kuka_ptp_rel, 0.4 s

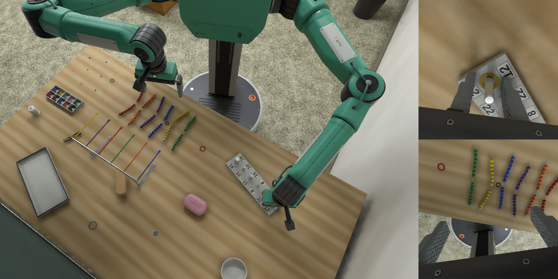R joints 103 41 -84 117 -75 98 -102, 480 -144 1078, 0 0 -100, 0 -100 0, 110. L joints 87 35 -103 67 -87 74 -142, 726 289 824, 1 0 -100, 9 -100 0, 34. Torso joints 596. Base. Camera 940 89 1794, -40 -7 -91, -17 99 0

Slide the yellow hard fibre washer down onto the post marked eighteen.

R: PTP_REL {A1 -0.01, A2 -0.01, A3 0.00, A4 -0.05, A5 0.00, A6 0.01, A7 -0.03}
L: PTP_REL {A1 -0.05, A2 -0.09, A3 0.01, A4 -0.16, A5 0.03, A6 0.00, A7 -0.07}
L: GRIP(14.0)
